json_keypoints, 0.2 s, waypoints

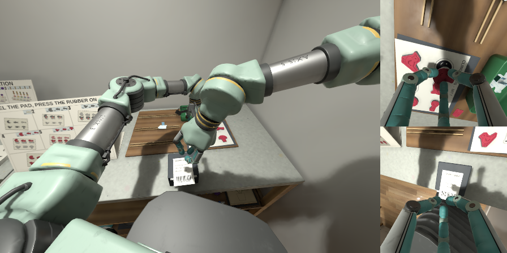R 335 102 200, -1 33 -94, 3 -94 -33, 12, tips 0 -14 147, 12 7 147, -12 7 147. L 619 150 61, 0 1 -100, 36 93 1, 24, tips 0 18 147, 18 -10 147, -18 -10 147. Base. Camera 107 24 536, 71 21 -67, 28 -96 0
{"right": {"points": [336.9, 62.8, 313.5, 334.7, 117.4, 205.5, 335.7, 87.5, 195.0], "thumb": [0.0, -14.1, 146.8], "index": [12.0, 7.1, 146.6], "middle": [-11.7, 6.9, 147.0]}, "left": {"points": [618.8, 148.9, 180.9, 626.8, 170.0, 61.1, 611.0, 129.5, 60.8], "thumb": [0.0, 18.4, 146.6], "index": [17.9, -10.2, 147.0], "middle": [-17.8, -9.7, 146.8]}, "base": [0.0, 0.0, 0.000]}

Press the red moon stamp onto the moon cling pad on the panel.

{"right": {"points": [336.8, 63.1, 313.6, 334.6, 117.9, 205.6, 335.6, 87.6, 195.0], "thumb": [0.0, -13.9, 147.0], "index": [12.3, 7.4, 146.8], "middle": [-12.0, 7.2, 147.1]}, "left": {"points": [613.3, 157.6, 164.3, 618.6, 171.8, 44.4, 608.2, 145.0, 44.2], "thumb": [0.0, 12.0, 143.7], "index": [8.9, -4.6, 142.2], "middle": [-9.7, -5.1, 142.9]}, "base": [0.0, 0.1, 0.001]}
